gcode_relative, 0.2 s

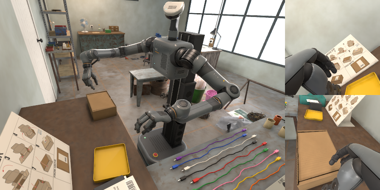R 595 -128 126, -35 12 -93, 59 80 -12, 32, tips 17 13 123, 26 79 125, 6 44 75, -13 40 66. L 473 452 155, 69 5 -72, -72 -4 -69, 28, tips 17 -24 123, 26 -69 125, 6 -69 124, -13 -41 66. Base. Camera 687 891 614, -38 -78 -49, -91 41 4

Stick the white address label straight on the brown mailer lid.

T1 G91 G1 X4.6 Y-3.1 Z3.7 A-1.4 B0.8 C1.2 S31.8
T2 G91 G1 X11.6 Y44.5 Z1.6 A0.0 B-3.1 C0.7 S28.8
